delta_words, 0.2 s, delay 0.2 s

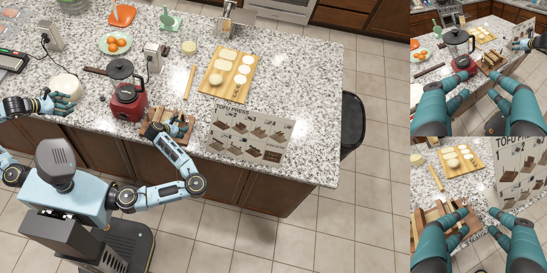R -65 1355 834, 50 68 53, 73 0 -69, 34, tips 18 -25 131, 19 25 131, -19 25 131, -19 -25 131. L -545 1148 816, 64 58 51, 62 0 -78, 34, tips 19 25 131, 19 -25 131, -19 -25 131, -19 25 132. Base. Camera 1576, 4 87 50, 100 -4 0

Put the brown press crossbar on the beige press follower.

R away 1 open 1t500500500i500500500m500500500r500499500 L away 1i500500500m500500500r500500500 B528591355
